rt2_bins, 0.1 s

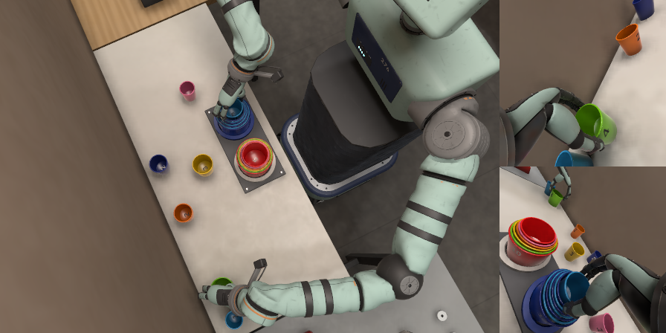R 436 -97 118, 0 0 -100, 94 34 0, 52, tips 13 6 105, 18 71 105, 3 70 105. L 659 305 62, 0 0 -100, -91 41 0, 60, tips 13 -3 105, 17 -75 106, 3 -76 105. Base. Camera 546 258 1050, -9 -20 -98, -90 44 -1

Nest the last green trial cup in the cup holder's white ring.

0 128 128 128 128 128 128 94 128 128 128 128 128 128 128 128 128 128 128 128 128 128 128 88 128 127 128 128 129 128 128 129 128 128 128 128
